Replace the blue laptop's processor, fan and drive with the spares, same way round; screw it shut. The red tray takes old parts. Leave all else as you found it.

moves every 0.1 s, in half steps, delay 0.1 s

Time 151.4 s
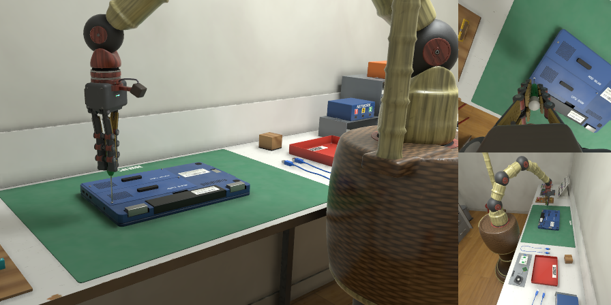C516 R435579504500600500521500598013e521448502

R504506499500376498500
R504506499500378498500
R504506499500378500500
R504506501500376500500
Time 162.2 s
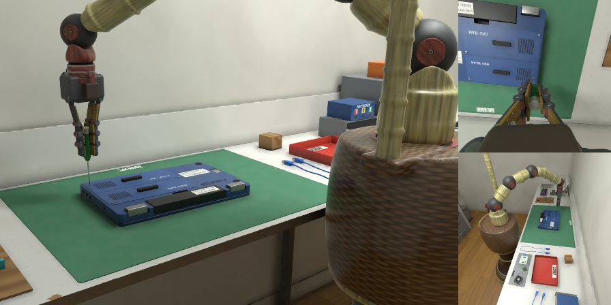C516 R414578531500600500423500436013e509464516

R504496501502620500500
R504498501500620500500
R504498501500620500500
R504496501500620500500
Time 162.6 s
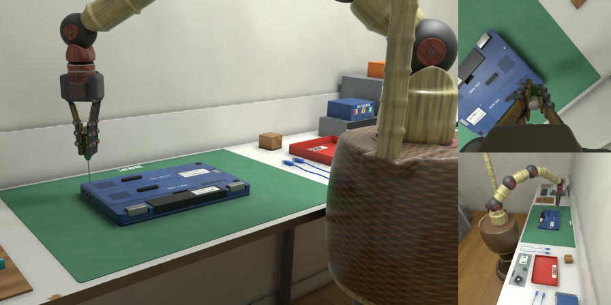C516 R414578531500600500402500517013e509464516

R504494501502622501500
R504496501502622500500
R506496499500620500500
R506496499500620500500
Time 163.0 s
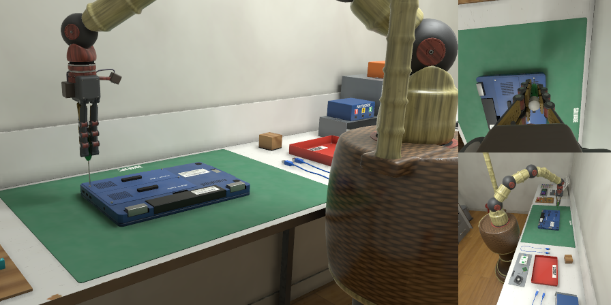C516 R414578531500600500450500587013e509464516

R506496501500620500500
R504496499500620500500
R504496499502622500500
R503496497502622500500
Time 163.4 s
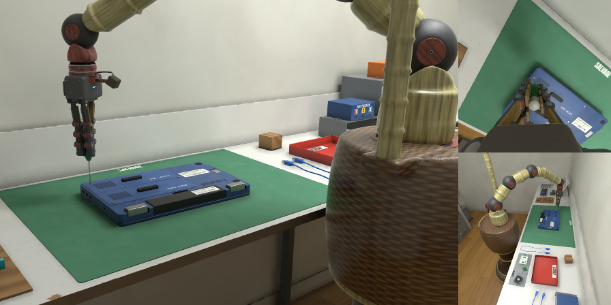C516 R415578531500600500533500594013e509464516

R505496497500620502500
R506496499500620502500
R504496499500620500500
R501494498500622500500
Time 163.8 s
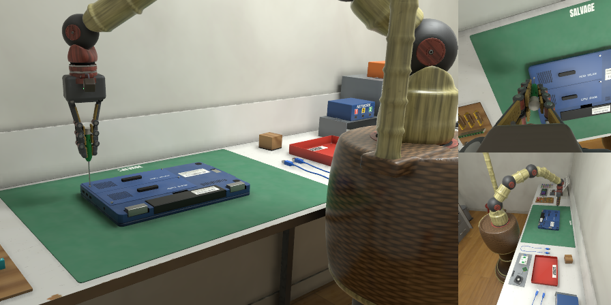C516 R415579531500600500593500536013e510463516

R501496498502614500500
R504502499502572500500
R506508499500528502500
R506506499
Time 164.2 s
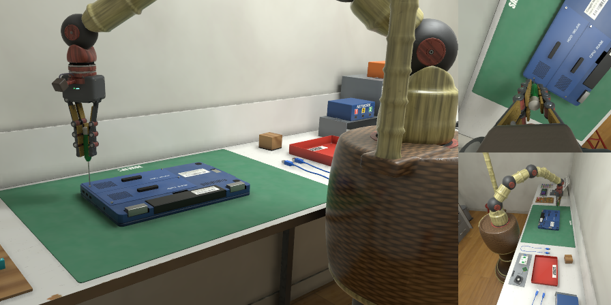C516 R415579531501600500593499464013e509464516

R506508499500500500500
hold
hold
R506506501500450500500
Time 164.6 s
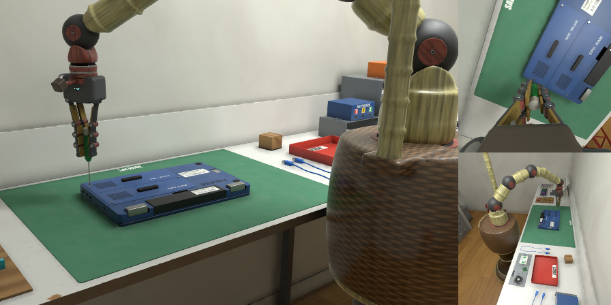C516 R415579531500600500592500461013e509464516

R509506502498402500500
R507506503498380500500
R506506501500378500500
R504506501500376500500
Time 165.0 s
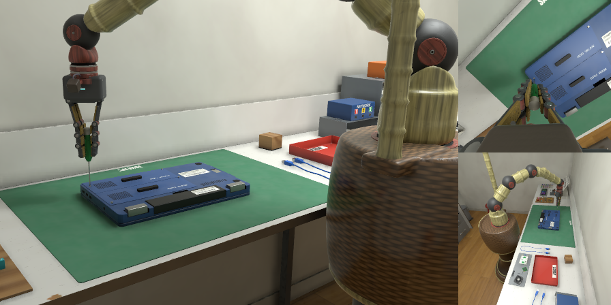C516 R415579531500600500599501514013e509464516

R504506501500376500500
R504506501500376498500
R504506499500376500500
R504506499500378500500
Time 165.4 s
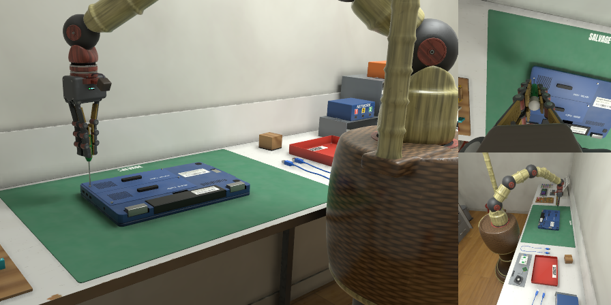C516 R415579531500600500554500584013e509464516

R506508499500378500500
R504506499500376500500
R504506499500376500500
R504506499500376498500
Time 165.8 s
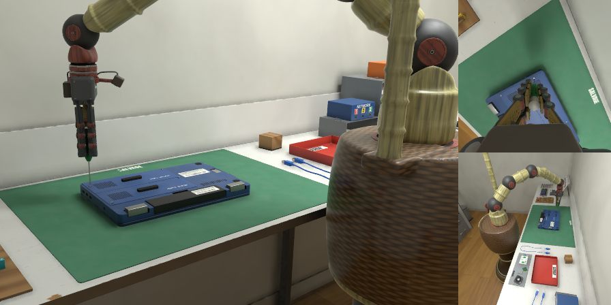C516 R415579531499600500470500596013e509464516

R505506497500376498500
R505508497500376500500
R507508496500376500500
R508506498500376500500
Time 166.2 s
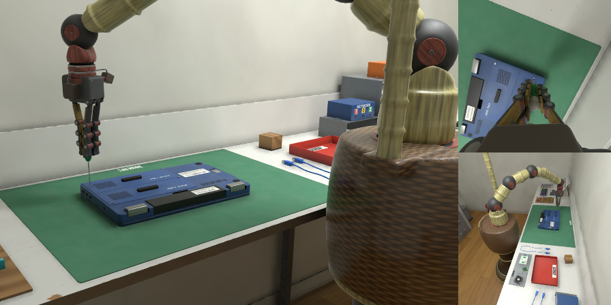C516 R414579531500600500413500549013e509464516

R506506499500376498500
R506506499500378498500
R508506498500378498500
R510506498500376500500
